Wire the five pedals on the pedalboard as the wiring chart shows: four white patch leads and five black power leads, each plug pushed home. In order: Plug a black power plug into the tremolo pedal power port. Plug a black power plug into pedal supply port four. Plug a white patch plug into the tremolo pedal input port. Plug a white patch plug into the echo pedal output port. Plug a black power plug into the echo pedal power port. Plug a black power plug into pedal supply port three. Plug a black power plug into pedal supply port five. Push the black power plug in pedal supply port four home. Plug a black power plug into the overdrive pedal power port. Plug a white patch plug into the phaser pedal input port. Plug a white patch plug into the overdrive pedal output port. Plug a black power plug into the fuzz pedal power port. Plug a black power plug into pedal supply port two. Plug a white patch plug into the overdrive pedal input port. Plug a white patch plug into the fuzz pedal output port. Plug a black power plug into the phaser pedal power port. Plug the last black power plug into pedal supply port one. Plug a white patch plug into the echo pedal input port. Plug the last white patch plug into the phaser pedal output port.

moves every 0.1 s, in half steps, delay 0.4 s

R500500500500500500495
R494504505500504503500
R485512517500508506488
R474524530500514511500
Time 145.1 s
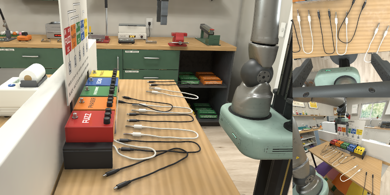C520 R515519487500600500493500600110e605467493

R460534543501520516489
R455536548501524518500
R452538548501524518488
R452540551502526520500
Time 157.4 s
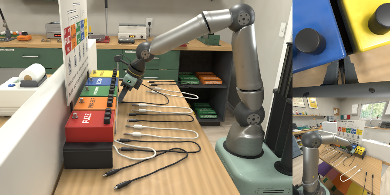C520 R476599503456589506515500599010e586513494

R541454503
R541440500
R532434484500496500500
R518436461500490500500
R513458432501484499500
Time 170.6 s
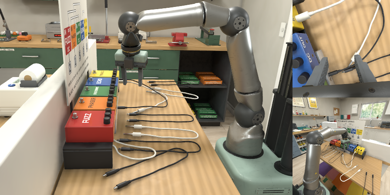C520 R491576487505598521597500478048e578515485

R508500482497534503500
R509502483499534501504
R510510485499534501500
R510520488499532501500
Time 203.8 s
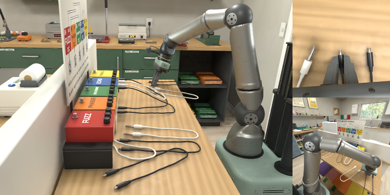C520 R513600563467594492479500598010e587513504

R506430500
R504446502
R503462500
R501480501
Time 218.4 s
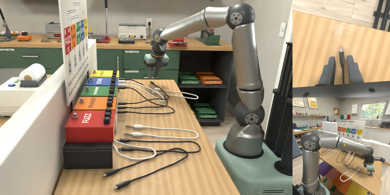C520 R511595572487594531593500538021e588512501

hold
R500500500500500500479
hold
hold
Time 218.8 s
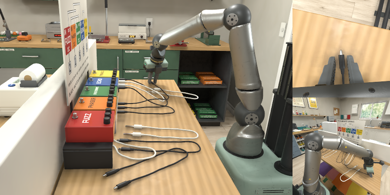C520 R511600573487594531593500538021e585513502

hold
R500492500
R500476497
R502456496
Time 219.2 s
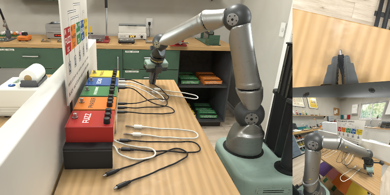C520 R511600573487594531593501538010e585513502

R502438496
R502430496
R503428494
R503436494
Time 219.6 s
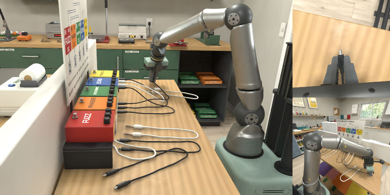C520 R511596572487594531593500538010e586513501

R502454496
R500474497
R500488500
hold
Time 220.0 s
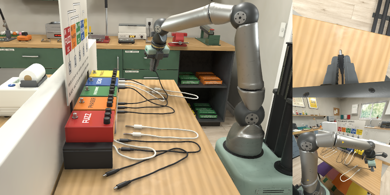C520 R512581571486594532593501538010e592512500

hold
hold
R495500480500494500500
R489500456500486500500
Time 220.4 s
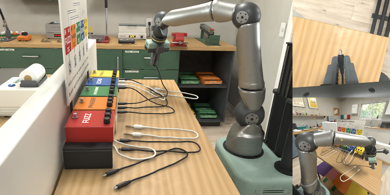C520 R512576571487594531593501538010e593511500

R484500430501476499500
R481500413500470500500
R479500402500468500500
R478500400499466499500
R476500399499464499500
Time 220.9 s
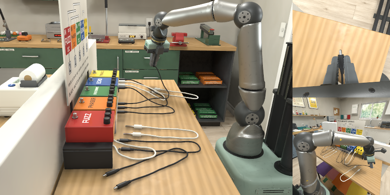C520 R511576566485594531591501543010e595511499

R478500400499466501500
R476500399499466501500
R476500399500464500500
R476500399499464499500
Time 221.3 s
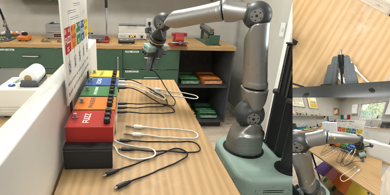C520 R506576545479594527577500563010e602510497

R478500400499466499500
R478500400500466500500
R478500397499466501500
R476500399499466501500
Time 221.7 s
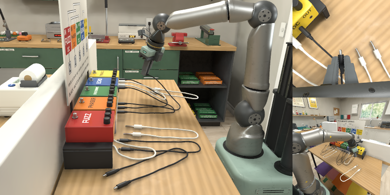C520 R501576523472594520557500582010e606510495

R476500399500464500500
R476500399500464500500
R477502403500466500500
R479506410500470500500
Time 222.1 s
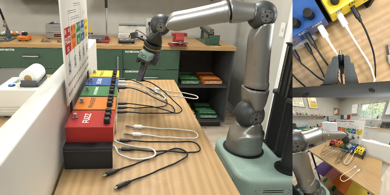C520 R496576500468594512534500594010e604510494

R480512420499474501500
R483522447497482500500
R488528476499490499500
R495518491
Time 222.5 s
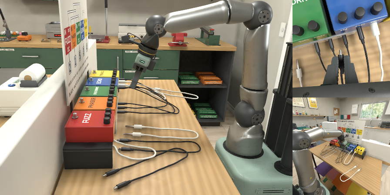C520 R490576478466594503507499600010e599510491

hold
R500500500
hold
R499500501
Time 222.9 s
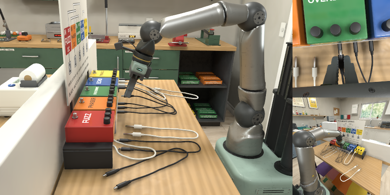C520 R487580466466594497493500600010e593511489

R492500500
R483500499
R480500499
R480498499
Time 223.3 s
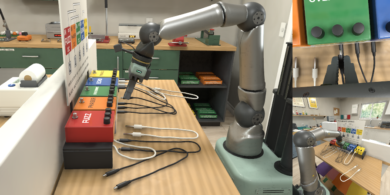C520 R487581465466594497493500600010e593511489

R480500499
R479500501500500503500
R482500501
R490500501
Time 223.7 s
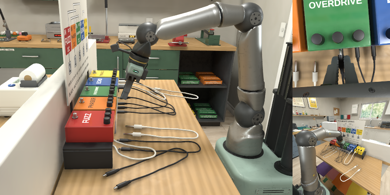C520 R484581465467594497493500600010e590512488

R496500501
R500500503
R501500501
hold
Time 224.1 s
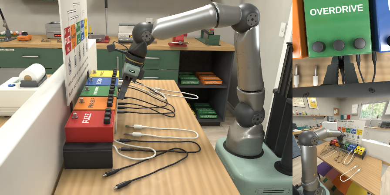C520 R481581465467594497492500600010e587512487

hold
R501498501501500499514
R501498501501500499508
hold
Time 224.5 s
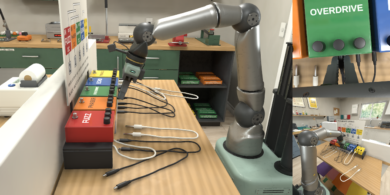C520 R481581465466594497492500600010e588512488

R500500500
R503492500
R506474500
R513460485499504499500
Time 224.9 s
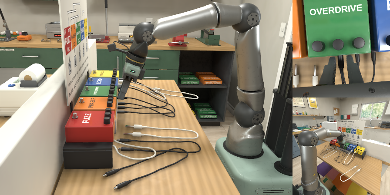C520 R481581465466594498492500600018e588512488

R524460455500510494500
R530472430500514489503
R531488416500516486500
R531498410500518486494
